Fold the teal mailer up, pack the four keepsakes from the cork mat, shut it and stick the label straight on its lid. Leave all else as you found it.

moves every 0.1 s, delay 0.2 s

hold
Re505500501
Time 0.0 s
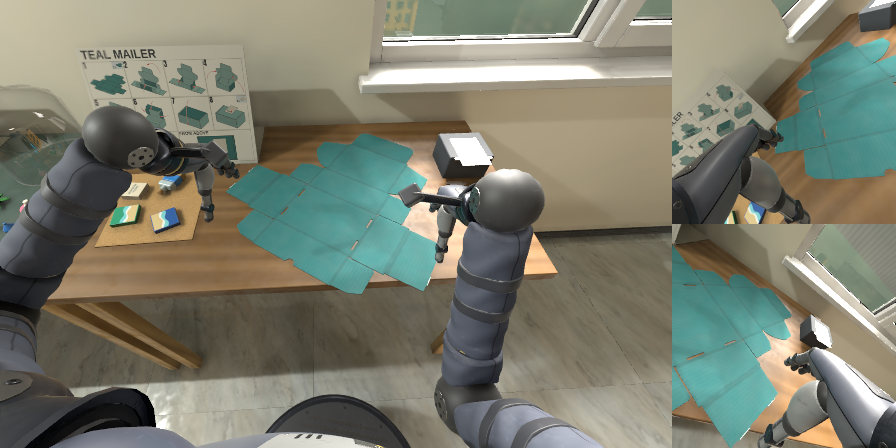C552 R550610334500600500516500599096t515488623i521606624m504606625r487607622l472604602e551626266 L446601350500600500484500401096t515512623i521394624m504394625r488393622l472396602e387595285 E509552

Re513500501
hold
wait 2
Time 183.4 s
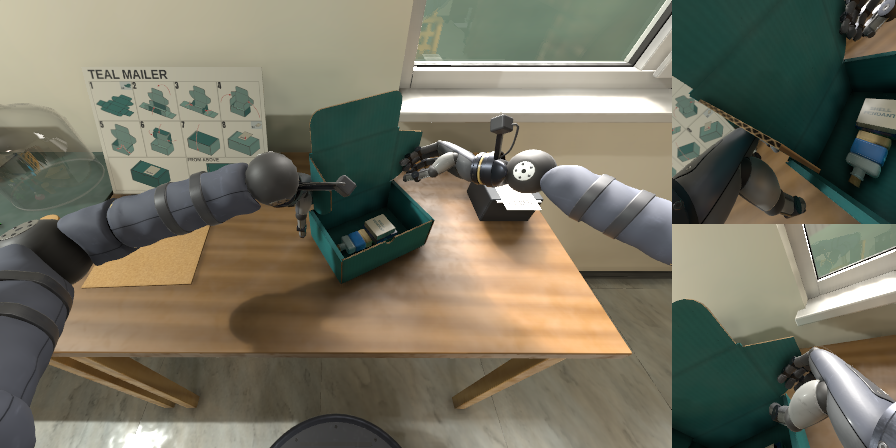C549 R540598380413550504505501600030t515524625i521569626m504569625r487570622l473572609e623571286 L485617357501600503495503400076t515499625i523407625m506408625r490460566l479461559e406581305 E500549

hold
L500500500
hold
R495499503 L500506500
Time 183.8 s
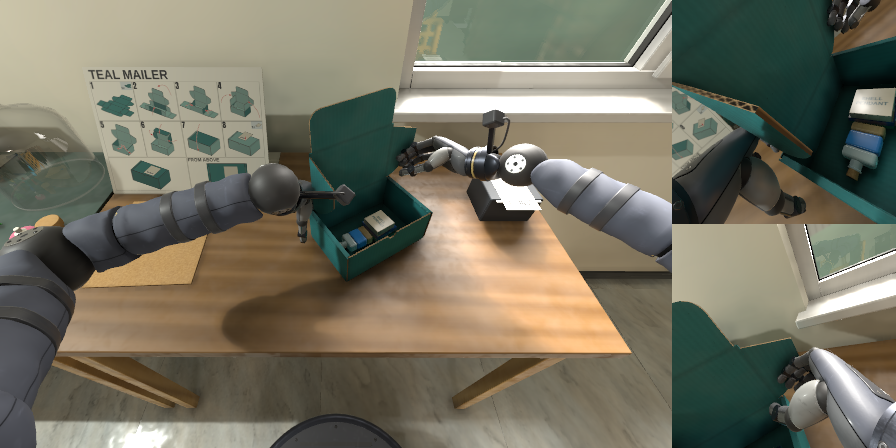C549 R540598381413550505506500600030t515524625i521569626m504569625r487570622l473572609e622570286 L485618357501600504495504400076t515499625i523407625m506408625r490460566l479461559e406581305 E500549

R485498509 L500520500
R478499509 L500528500
R479500499e494492510 L500525500
R486499487 L500516500
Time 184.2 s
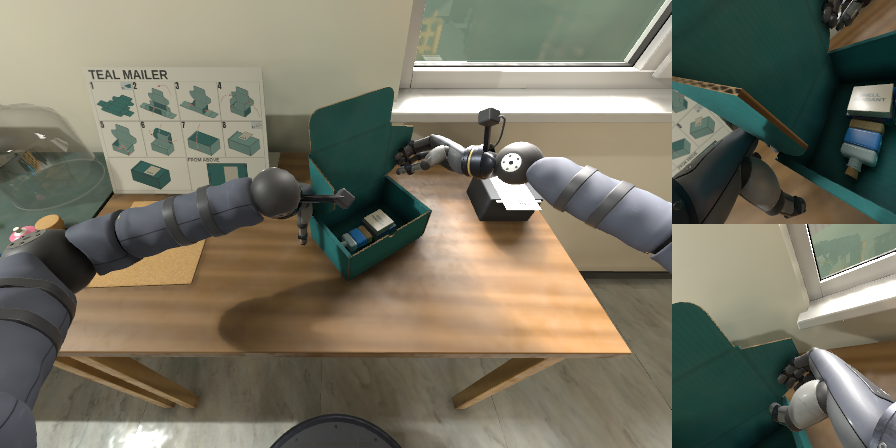C549 R535598383413550505506500600030t515524625i521569626m504569626r487570622l473572609e619570290 L485623357501600504495504400076t515499625i523407625m506408625r490460566l479461559e406584304 E500549

R493499476 L501509499
R496501473t500493500i500506500m500506500r500506500l500506500 L500509498500500501500t500499500
R495502477i500507500m500507500
R492502483l500505500
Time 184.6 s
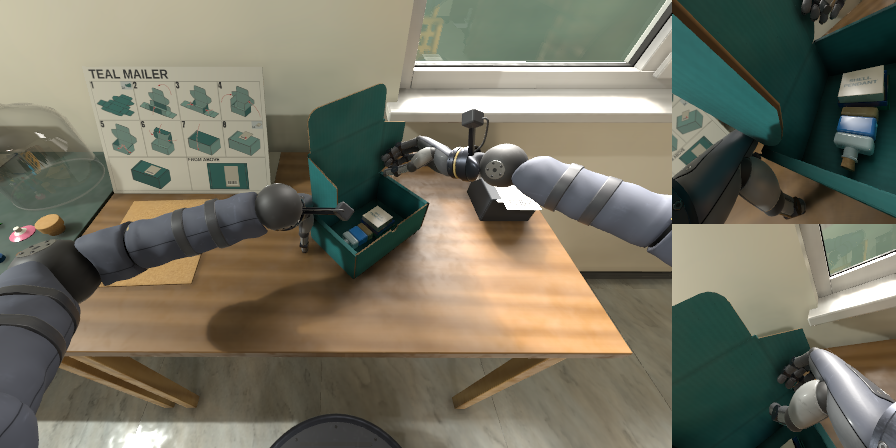C549 R530598375414550505506500600032t515523625i521571626m504571626r487571622l473573609e622566288 L485627358501600503495503400076t514499625i523407625m506408625r490460566l479461559e407586304 E500549

R490501488 Lt502500500
R489501492500500501500l500501500
R487500494500500503500
R484498496500500507500t500501500i500499500m500499500l500499500
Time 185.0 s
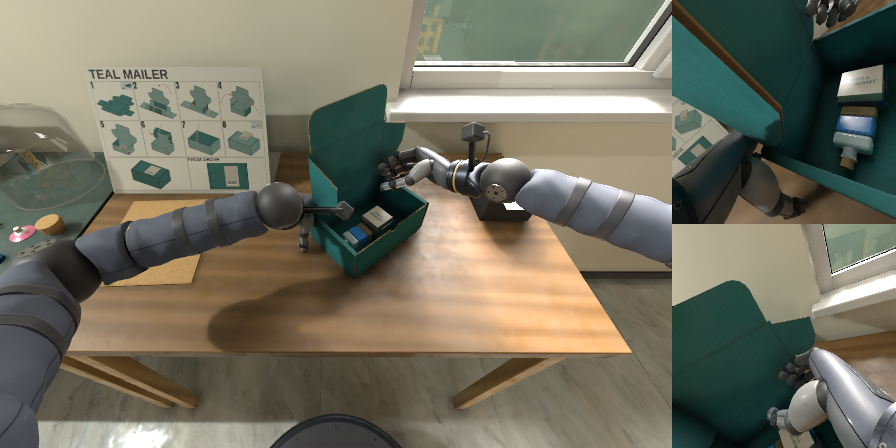C549 R526598369413549505506500600044t515518625i521576626m504576626r487576622l473578609e623567286 L485627358501600503495503400076t514499624i523407625m506408625r490460566l479461559e407586304 E500549

R479494499501500512500l500499500
R475490503501500518500t500503500i500498500r500496500l500496500 Lt502500500
R474485506501500523500t500513498i500493499m500496499
R477483507501500524500t500506500i500494500m500495500r500494500l500496500 Lt503500500
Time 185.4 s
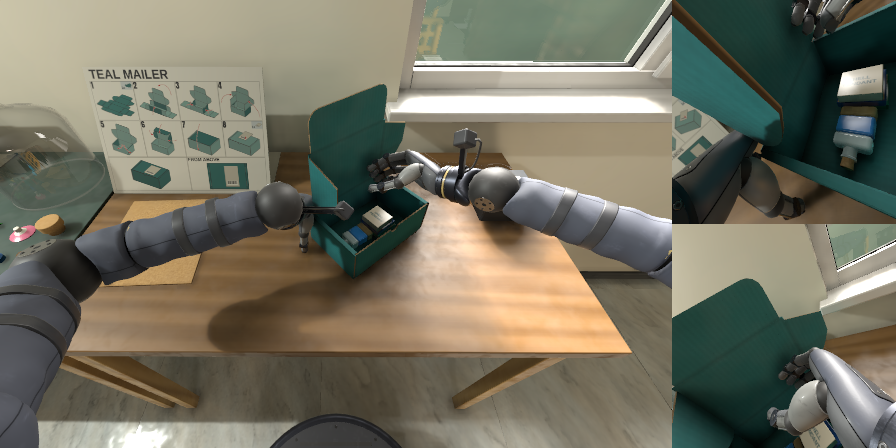C549 R519595368407538506506500600042t515518625i521575626m504575626r487576622l473578609e620576288 L485628358501600503494503400076t514499624i523407625m506408625r490460566l479461559e407586304 E500549

R482484508501500521500t500505500i500494500m500495500r500494500l500496500
R487488508501500516500t500508500i500490500m500490500r500488500l500489500
R492494506501500510500t500510500i500488500m500488500r500488500l500488500
R495498503t500504499i500497499m500499500r500495499l500493500 Lt503499501
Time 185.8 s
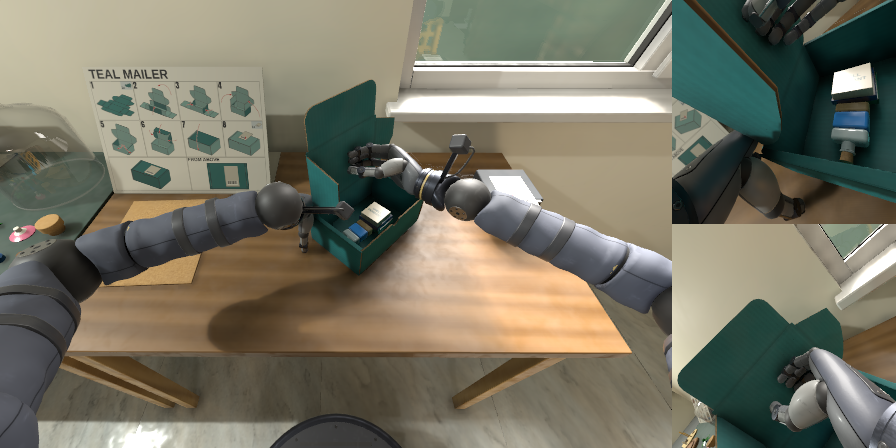C549 R510587371400506506506500600028t515526624i521568626m504569625r487569622l473572609e613588289 L485628357501600503494503400076t514499624i523407625m506408625r490460566l479461559e407586304 E500549

R497500502t501513496i499493498m500497499r500496499l500495500
R498500502t502524490i499487495m501494497
R498500502t503530486i499482494m501491497r500498500 L500509499
R497500502t503521490
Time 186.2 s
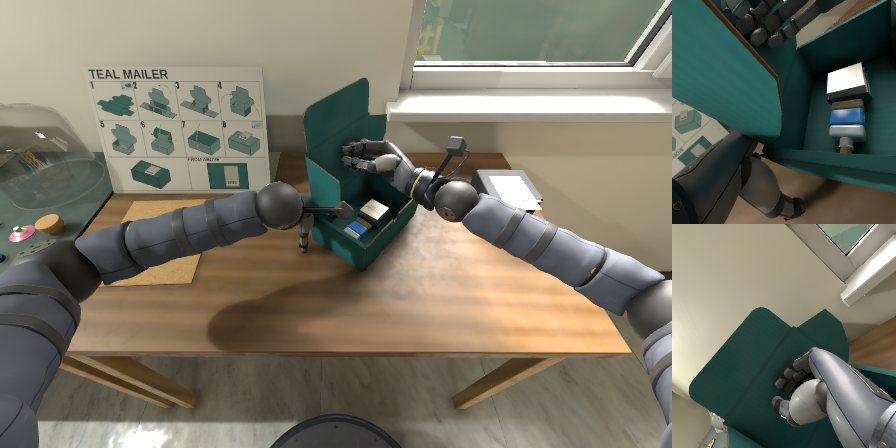C549 R508586372400500506506500600000t516544621i521555624m504560624r487559621l473561610e611590290 L485627358501600503494503400076t515499624i523407625m506408625r490460566l479461559e407586304 E500549

Rt502511495i499490496m500498500
R498501502t501502499i500494498m500501501r500496500l500496500
Rt500495502i500498500m500502502r500495500l500495500 Lt504499500
Rt500490503i501501501m500503502
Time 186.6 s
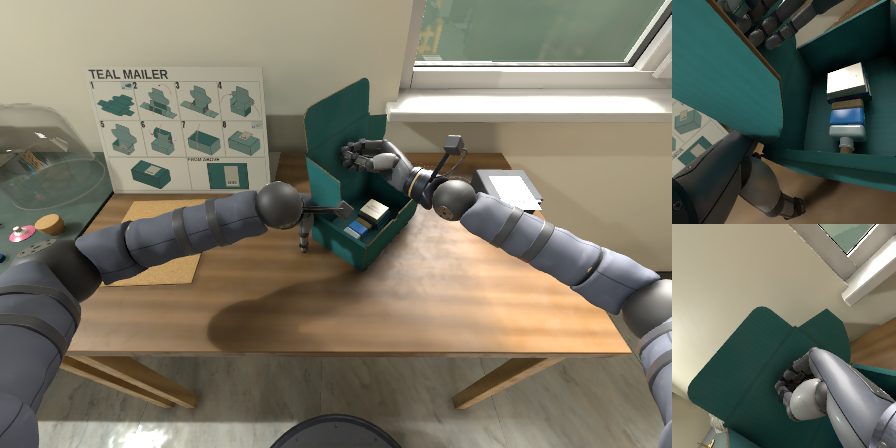C549 R507586372400500506506500600000t515549619i521556624m505555623r487558621l473560609e610590290 L485628358501600502494502400076t514499624i523407625m506408625r490460566l479461559e407586304 E500549

R499500501i500501501
Rt500498501i500499500m500501501 Lt504498501
Rt502514495i499491497m500498499
Rt503526487i499485493m500494497
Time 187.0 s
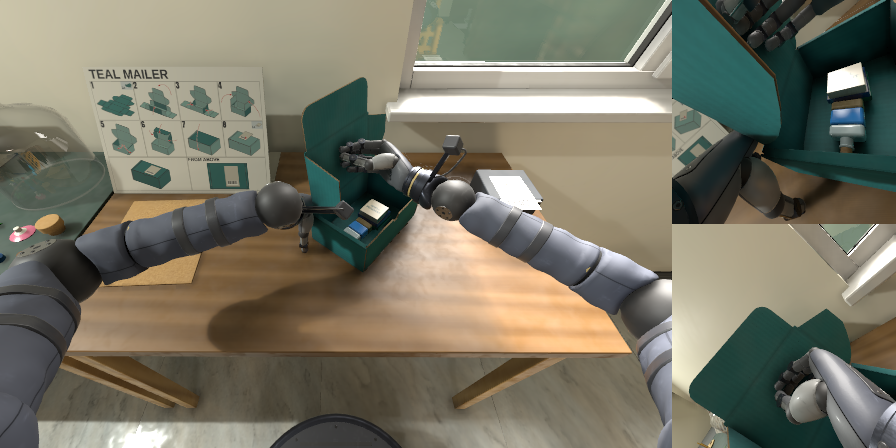C549 R506586372400500506506500600002t515540622i521557625m505557624r487553621l473555609e610590290 L485628358501600502494502400077t515499624i523407625m506408625r490460566l479461559e407586304 E500549

Rt503524488i499486494m500494497
Rt503514493i499490496m500497499r500499500l500499500
Rt502504498i499495498m500500501
Rt501496501i499498499m500502501r500499500l500499500
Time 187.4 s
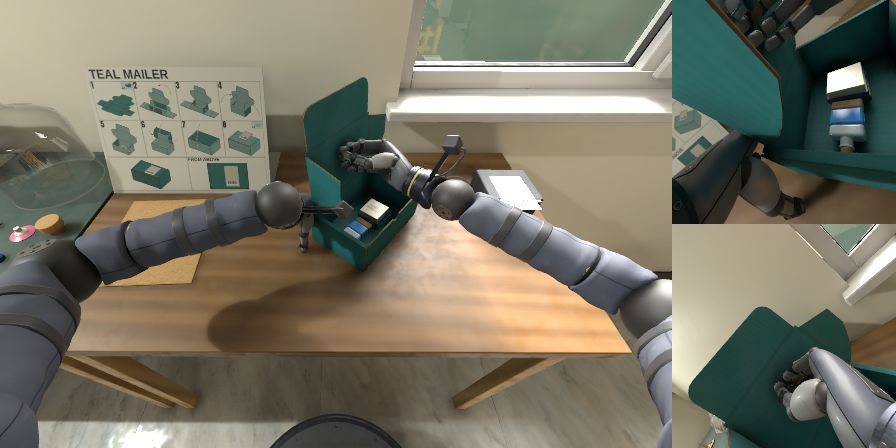C549 R506585372400500506506500600000t515549619i522554624m504554623r487553621l473555609e610590291 L485628358501600502494502400076t515499624i523407625m506408625r490460566l479461559e407586304 E500549

Rt500491503i499501501m500503501r500499500l500499500
hold
hold
Rt501508497i500495498m500499500
